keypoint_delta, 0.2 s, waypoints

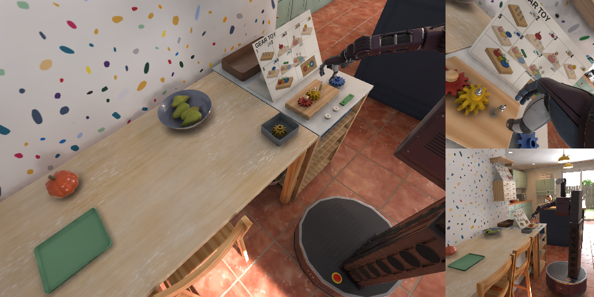R 421 694 890, -1 100 1, -59 -1 80, 37, tips 13 15 104, 19 64 105, 5 64 105, -9 34 55, -18 33 49. Base. Camera 809, -9 81 59, 99 11 0

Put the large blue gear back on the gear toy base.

R542500531497499505500499496t500499500i500500500m500500500r500500501l500500501 B500500500
